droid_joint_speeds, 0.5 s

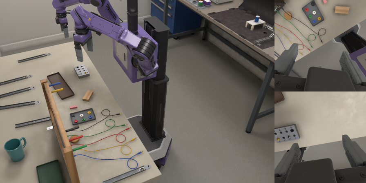R joints 159 -16 -48 112 51 -80 -33, 383 -445 238, 0 0 -100, 0 -100 0, 94. L joints 159 38 60 95 11 -133 53, 392 179 416, 0 0 -100, -70 -71 0, 94. Torso joints 678. Base. Camera 651 1393 1169, -32 -70 -64, -91 41 0

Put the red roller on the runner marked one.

[0.00, 0.00, 0.00, 0.00, 0.00, 0.00, 0.00, 0.00, 0.00, -0.01, 0.00, -0.01, 0.00, 0.00, 0.00, 0.00, 0.000, 0.000, 0.000, 0.358]
